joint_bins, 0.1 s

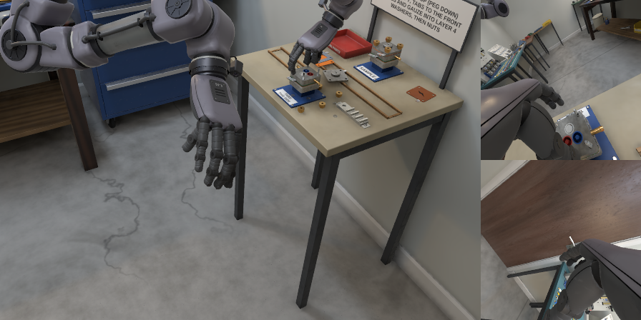R joints -17 26 135 159 94 -157, 339 -368 291, -13 -48 -87, 90 -42 10, 96, tips 15 -12 123, 26 105 124, 5 106 125, -16 106 122, -40 102 103. L joints -16 25 100 58 -99 -107, 217 329 107, -8 3 -100, 40 92 0, 79, tips 15 -1 124, 25 -93 126, 5 -98 126, -11 -40 66, -27 -37 59. Torso joints 734. Base. Camera 670 -828 797, -37 65 -66, 85 52 3

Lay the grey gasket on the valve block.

128 128 128 128 128 128 255 128 128 128 128 128 128 128 128 128 128 128 128 128 128 128 118 144 130 147 153 145 198 128 125 128 128 131 128 128 125 128 128 128 128 128 128 128 128 128 128 128
